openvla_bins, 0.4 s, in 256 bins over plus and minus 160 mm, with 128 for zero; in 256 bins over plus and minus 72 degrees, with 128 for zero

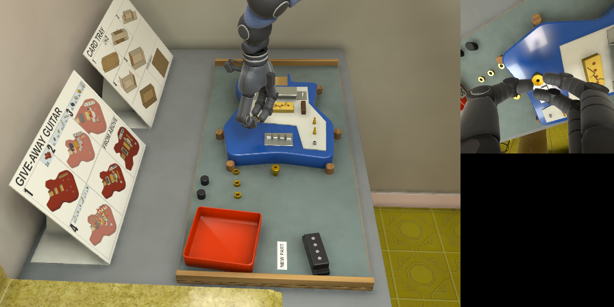R 69 -87 1281, 5 74 67, 54 -58 61, 6, tips 0 -18 159, 15 18 161, -15 3 158. Base. Camera 911, -5 -74 -67

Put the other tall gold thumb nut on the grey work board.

124 175 76 129 140 138 0 128 128 128 128 128 128 128 128 128 128 128 128
